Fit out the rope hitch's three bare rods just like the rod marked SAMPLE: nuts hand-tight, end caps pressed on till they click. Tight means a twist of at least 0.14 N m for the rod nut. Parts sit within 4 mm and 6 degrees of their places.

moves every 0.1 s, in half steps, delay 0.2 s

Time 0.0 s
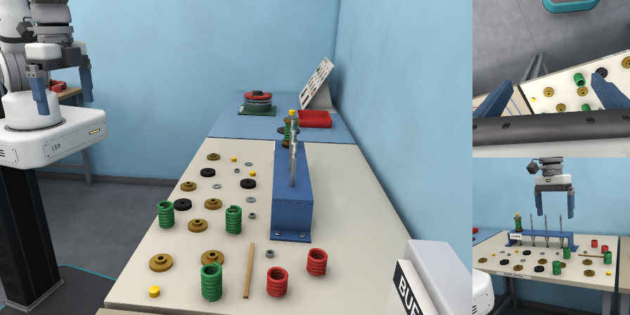C522 R410545433500600500536500593110e358437492

hold
B504500500
B514500500
B524500500
B529500500
B527500499
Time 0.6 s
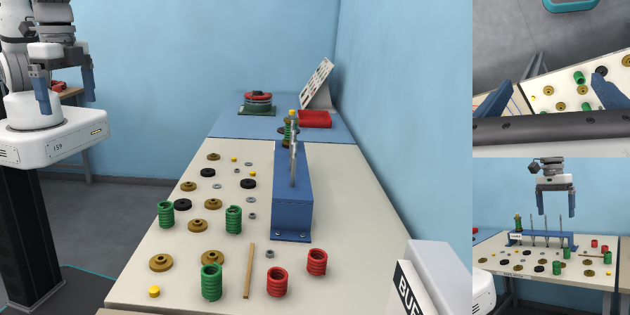C522 R413545432501600500536500593110e361437492

B517500499
hold
hold
hold
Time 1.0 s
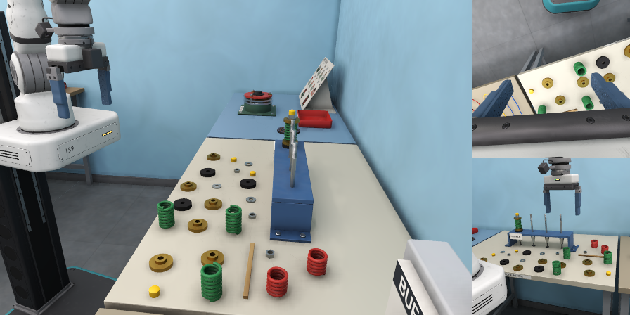C522 R422545428500600500536500593110e370437488

hold
hold
hold
R504508506499494502462 B500500500
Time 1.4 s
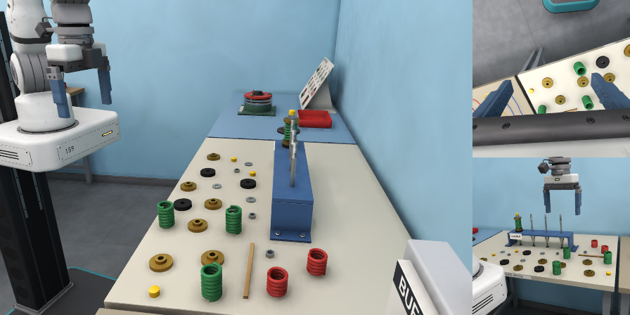C522 R422545428500600500536500593110e370437488

R512522513499488506500
R524542523497478510500
R535558533496468513500
R545574545496458518500
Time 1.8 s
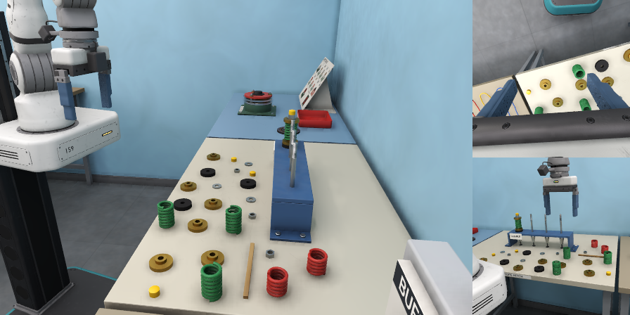C522 R423548430497600499531501595094e371437487

R549584549494454521500
R551588550494452521500
R551586550495452520500
R550584552495452520500
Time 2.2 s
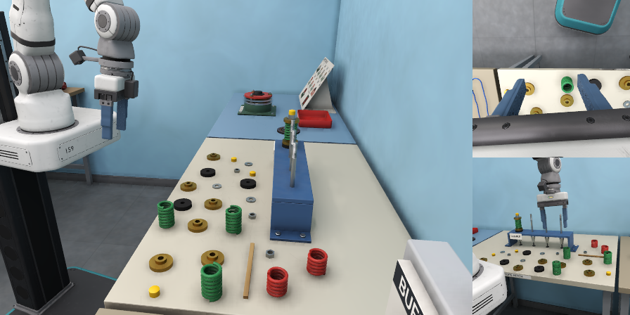C522 R432563439485599493501508600072e384440482

R551586550495452520500
R553586551495452520500
R553586551495452520500
R553584551495454520500
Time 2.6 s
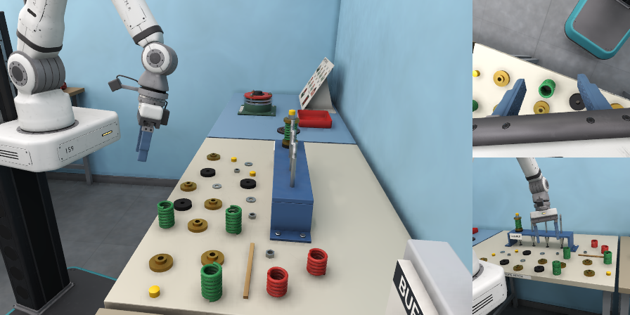C522 R443581449475595482466509594072e405448480

R551584550495454520500
R551586550495454520500
R547588548495456520500
R537586538497466514500
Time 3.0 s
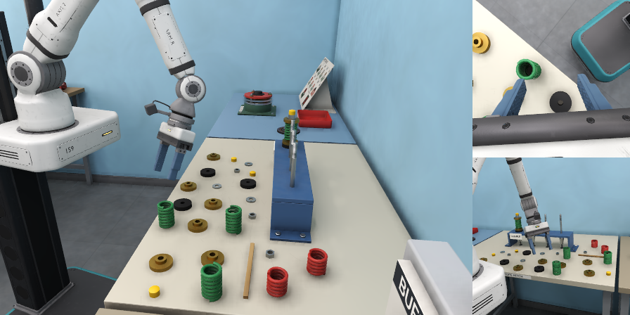C522 R453599460469590468437505577072e426462485

R526580524498476508500
R513562511498488504500
R504540504
R502518501
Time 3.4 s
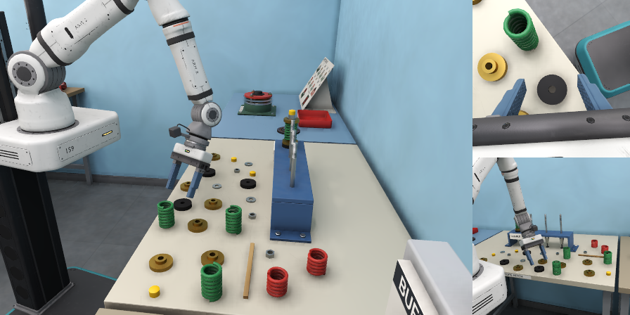C522 R460616466469586459421500561072e442478493

R498506499
hold
hold
R500508500
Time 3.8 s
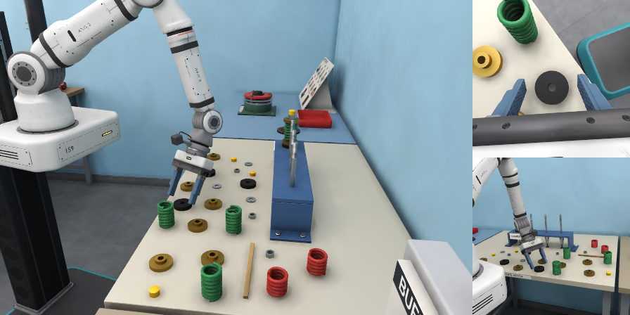C522 R461620467469586459421500561072e445483494

R500516500502500501489
R500522500
R500520500
R500512500
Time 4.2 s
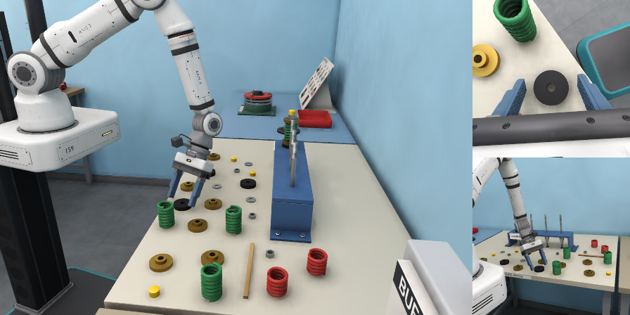C522 R461622467468586459421500561070e446484493

hold
hold
R500500500501500498475
hold
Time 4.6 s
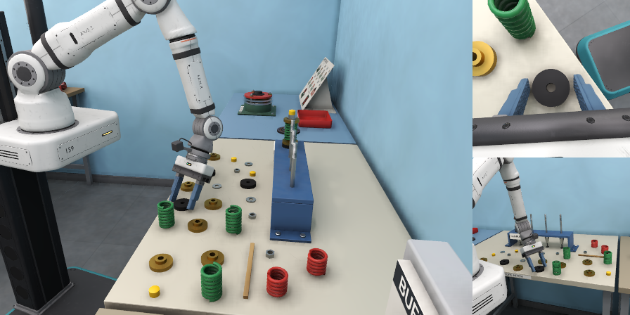C522 R461624467468586459421500561061e447487493

R500500500
hold
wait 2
R500488500
R502476501498504499500
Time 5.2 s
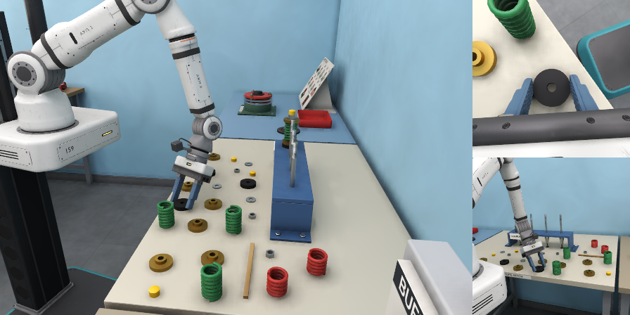C522 R461624467469586460421500561051e447486493

R509456504498520490500
R520446510496540480500
R533452514496566469500
R542468519494584463500
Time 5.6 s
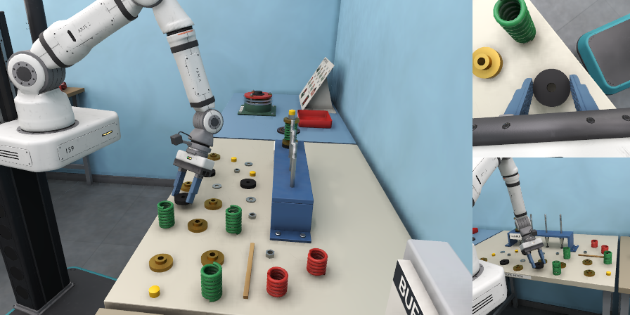C522 R462618467469587462426504568051e445483493

R551476519495592462500
R554476518496594462500
R556472517498594463500
R557470515500596464500
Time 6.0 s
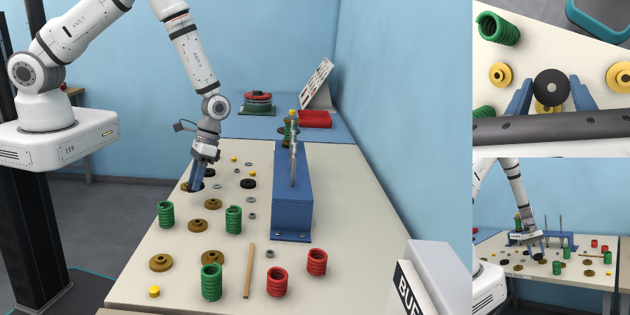C522 R471611471474593475479520596051e441476491

R562468515502596465500
R565464513504596469500
R566460511508598470500
R569456510512598472500
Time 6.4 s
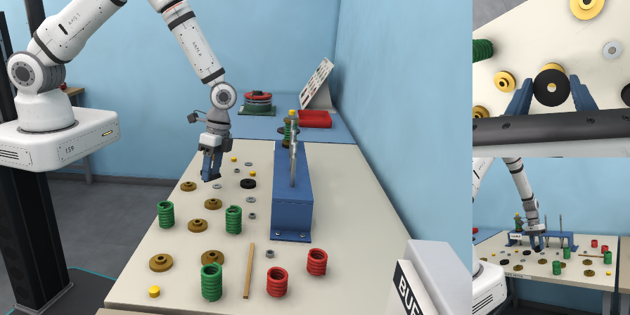C522 R483605474486598489549516586051e437473489

R568450507515598474500
R572446504516596477500
R573442501520596479500
R573438501522596478500
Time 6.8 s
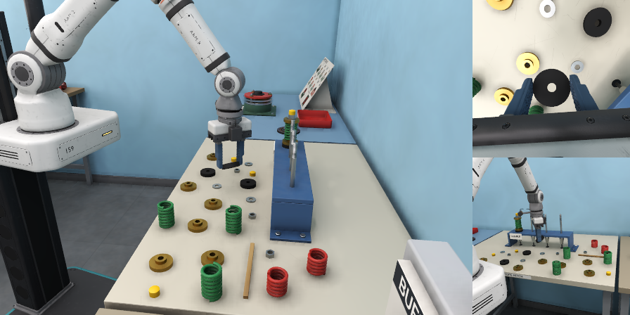C522 R497596476502600503594497534051e434469486

R572434496526596479500
R571428493530596479500
R570426490536594482500
R569422488538592483500
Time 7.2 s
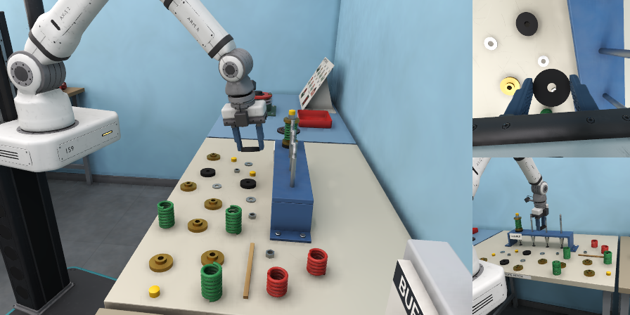C522 R512583476521597511593484466051e431466485

R564424485537582485500
R552432486536570487500
R536450491528550489500
R521466493517532493500
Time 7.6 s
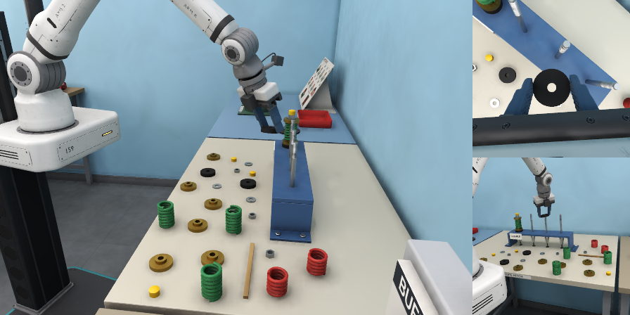C522 R526567473541590517553492416051e427463483

R511484496508514497500
R504494497503504499500
hold
hold
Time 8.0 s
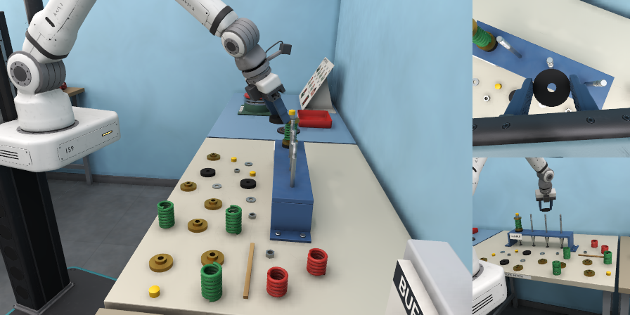C522 R530561472548586518535500406051e425462482

R506502505
R518506509
R535510515
R548514520
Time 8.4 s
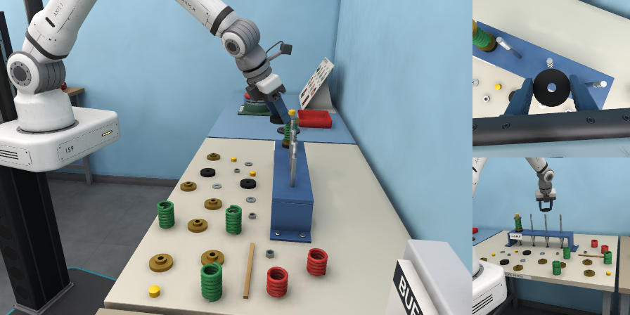C522 R531562473548586518535500406051e426462482

R546520521
R535524515
R519522507
R505518503
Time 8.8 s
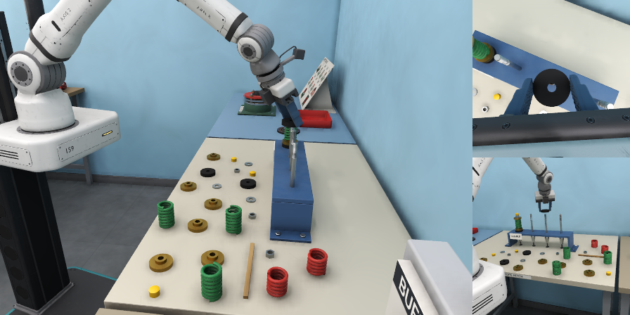C522 R539565476547586518535500406051e432468483

R499514502
R499510502
R500506500
hold
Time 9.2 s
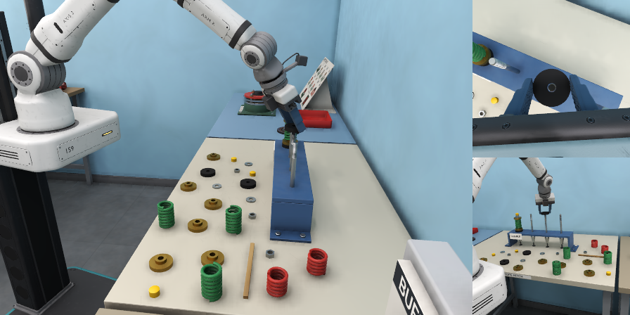C522 R541569477548586518535500406051e435471483

hold
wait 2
R500512500
R497526501
R497550501
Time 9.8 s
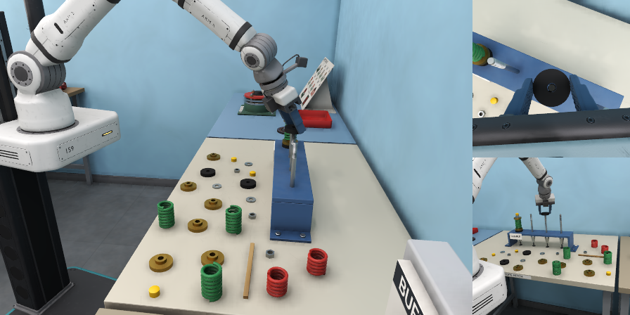C522 R541569477548586518535500406051e435471483

R500568500
R500584500
R500586500
R500578500
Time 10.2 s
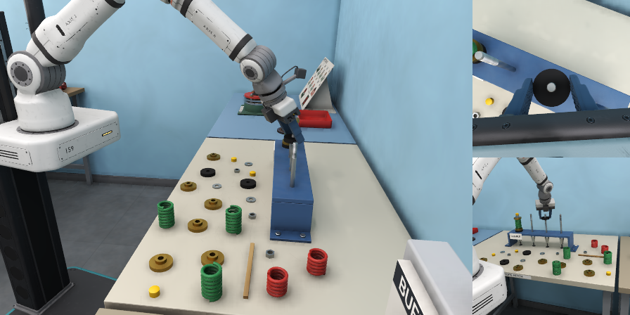C522 R541578477548586518535500406051e438475483

R498564499
R498546499
R497528501
hold
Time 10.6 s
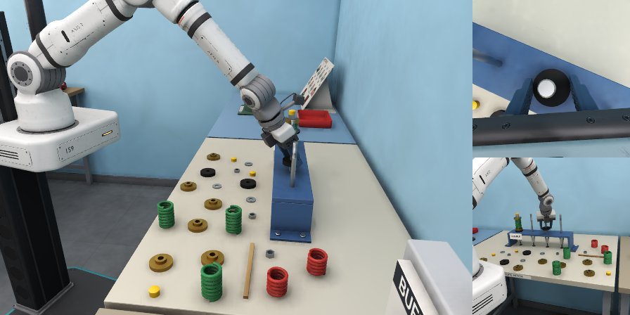C522 R541595477548586518535500406051e444484481

R500502500
R500500500
hold
R500500500500500500514
hold
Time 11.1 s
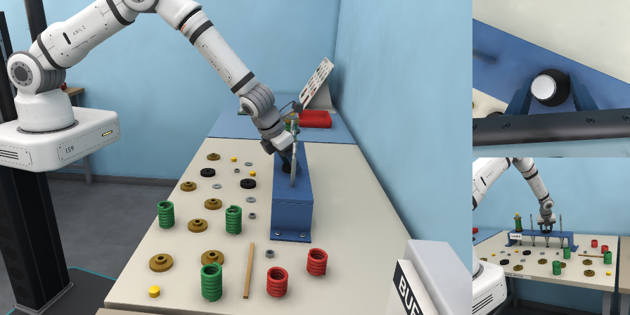C522 R541598477548586518535500406051e445486481

hold
hold
hold
hold
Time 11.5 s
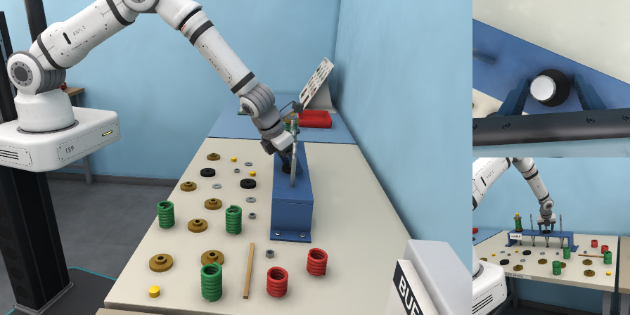C522 R541599477548586518535500406065e445486481

R490494497
R479490494
R458480490500498500500
R441472493499494502508
R426468514499480502500
R419472545497464501500
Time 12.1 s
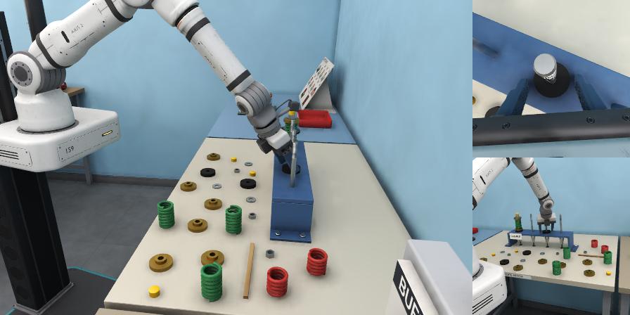C522 R537597476548586518536500407065e443482480

R423486573497450501500
R433504589499442502500
R446532589501440503500
R459556582504442502500
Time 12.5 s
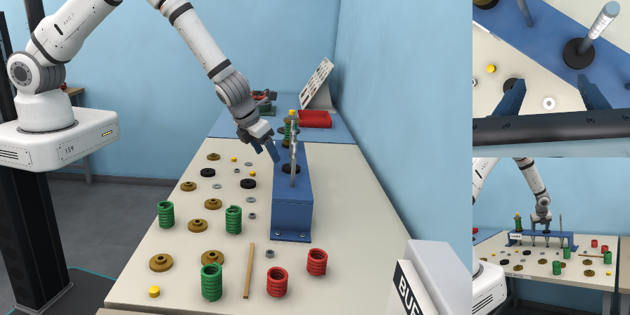C522 R521591483543586527555498417073e435472482

R470580565504454502500
R478592545504468500500
R487590525503482499500
R494578513503490499500
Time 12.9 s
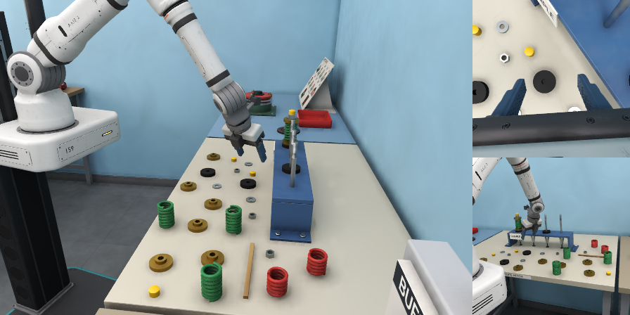C522 R512601499529586541582500443073e440477485

R497554505
R497534501
R498514499
hold
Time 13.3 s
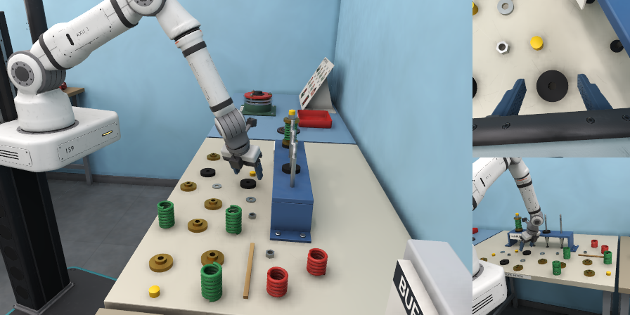C522 R511618503525586545587500451073e447488485

hold
hold
hold
R502508501
R501518503
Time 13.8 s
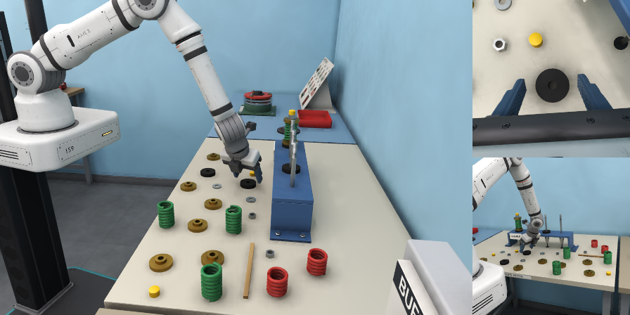C522 R510619503525586545587500451073e448490485

R503524504
R503520504
R502512501
hold
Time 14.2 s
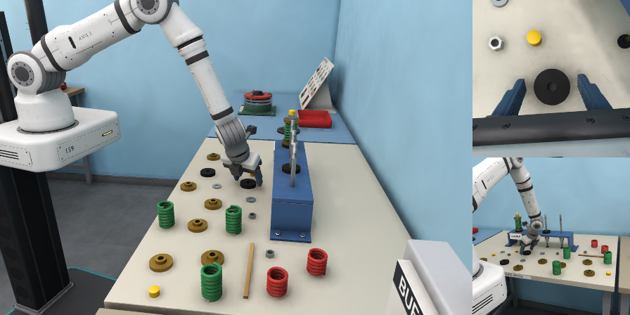C522 R511623503525586545587500451073e449492485

hold
R498500499500500500464
hold
hold
hold
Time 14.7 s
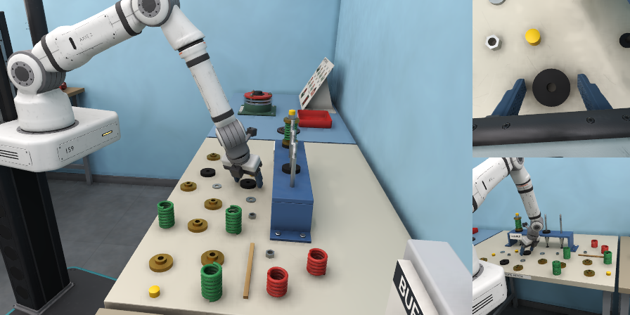C522 R511624503525586545587500451072e450494485

hold
hold
hold
hold
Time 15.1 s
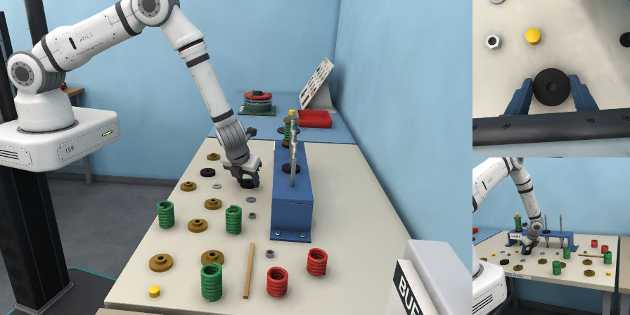C522 R511624503525586545587500451051e450494485

R500488500
R502476501
R502452501
R504434500499502502500
R511414496498510504500
R519404494496518504500
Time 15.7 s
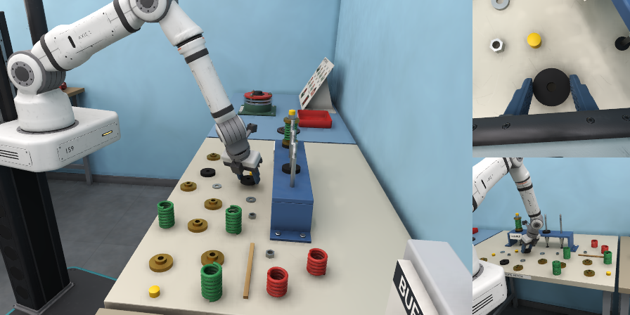C522 R511620503525586545587500451051e448490485

R531400491496528504500
R542400487496536504500
R549404487496542503500
R554404487497544501500
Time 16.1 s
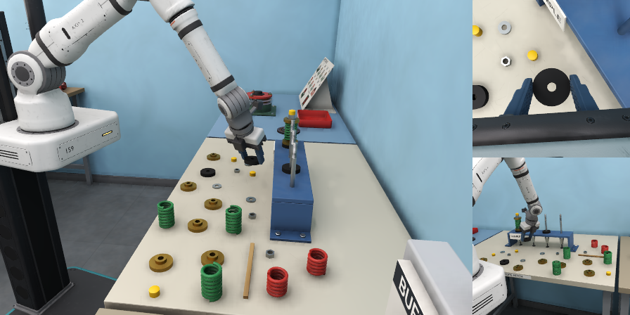C522 R515601502528587540581501441051e441477488

R552404486498546499500
R551404487500546496500
R543414490502542492500
R535426493502534492500
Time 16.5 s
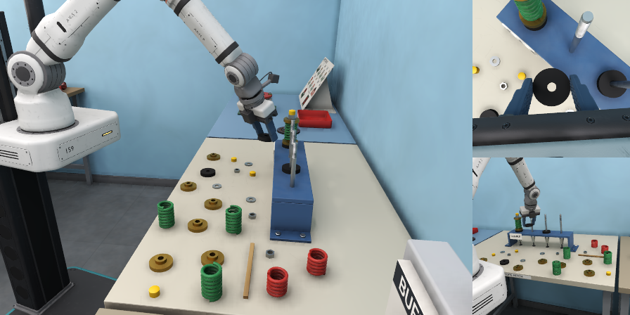C522 R525581499537588528559501420051e434468491

R522446496503524495500
R515466496502514496500
R507484499
R502494501501502498500
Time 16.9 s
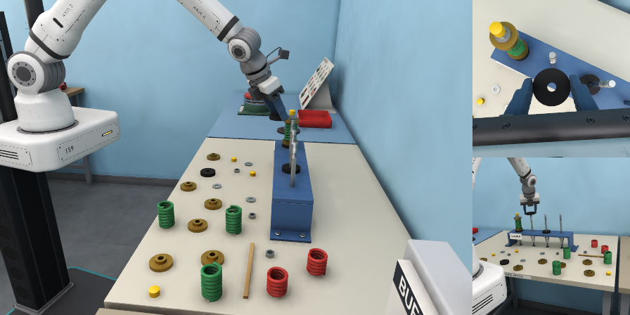C522 R532566498547586519538500408051e429463493

hold
hold
R508500502
R517502506
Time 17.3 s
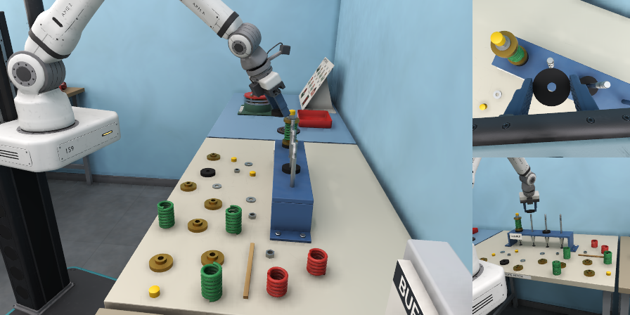C522 R533564498549585518535500406051e428462494

R533504514
R545504518
R543512517
R532518512
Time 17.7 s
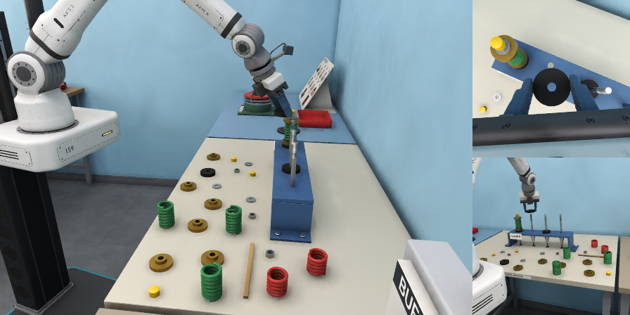C522 R537564499549585518535500406051e430464494

R517518506
R505516503
R502512501
R500510500
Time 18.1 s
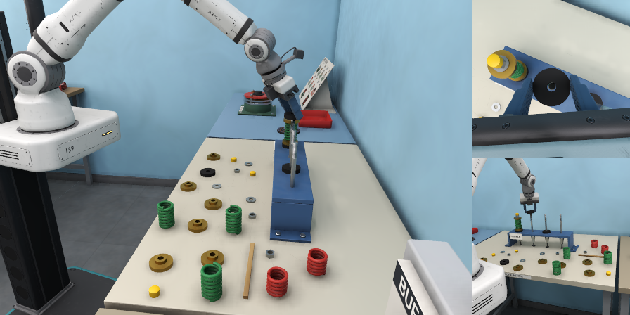C522 R544567502548586518535500406051e435470495

hold
R498502499
hold
hold
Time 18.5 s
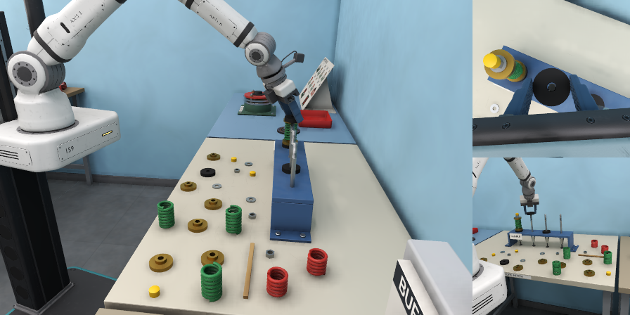C522 R544569502549585518535500406051e436471495

R500510500
R499526502
R499550502
R500570500
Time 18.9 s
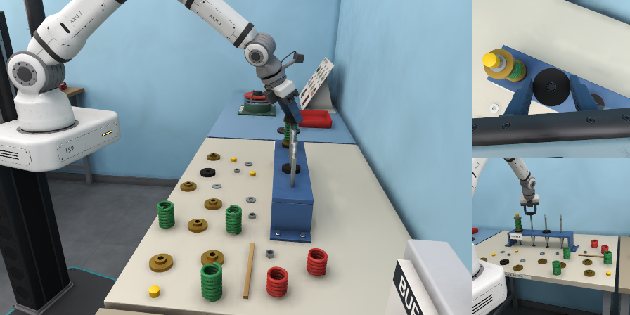C522 R544570502549585518535500406051e436471495

R498584499
R498586499
R498578499
R500566500
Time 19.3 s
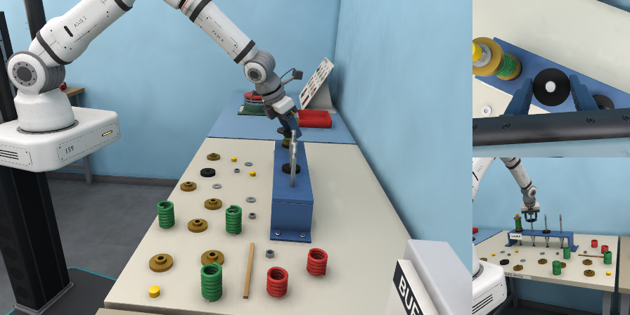C522 R544583502549585518535500406051e441477495

R500546500
R500526500
R498510499
hold
